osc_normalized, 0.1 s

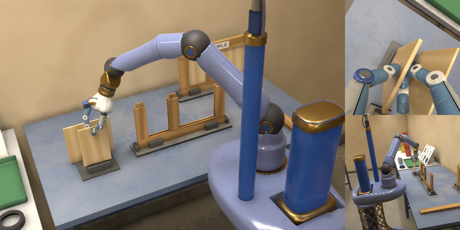R 434 494 188, -2 46 -89, 100 0 -2, 2, tips 0 -12 146, 5 5 146, -6 5 145. Base. Camera -905 756 1106, 77 -33 -55, -43 -90 -5

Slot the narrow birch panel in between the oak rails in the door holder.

[0.002, 0.002, 0.019, 0.000, 0.000, 0.000, 1.00, 0.000, 0.000, 0.000, 0.000, 0.000, 0.000, 0.000, 0.000, 0.000, 0.000, 0.000, 0.000]
